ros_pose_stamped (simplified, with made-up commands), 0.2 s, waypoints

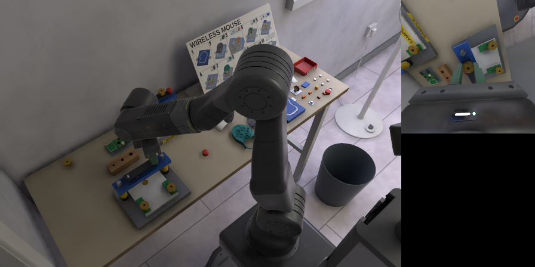R 430 173 132, 0 0 -100, -95 32 0, 25. Base. Camera -125 396 945, 51 -38 -77, -62 -79 -2
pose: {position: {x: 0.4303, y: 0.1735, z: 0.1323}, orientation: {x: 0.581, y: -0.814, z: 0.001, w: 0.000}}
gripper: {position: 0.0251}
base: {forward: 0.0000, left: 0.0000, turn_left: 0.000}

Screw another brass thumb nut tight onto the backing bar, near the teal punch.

pose: {position: {x: 0.4304, y: 0.1733, z: 0.1321}, orientation: {x: 0.421, y: -0.907, z: 0.001, w: 0.001}}
gripper: {position: 0.0401}
base: {forward: 0.0001, left: -0.0001, turn_left: 0.000}
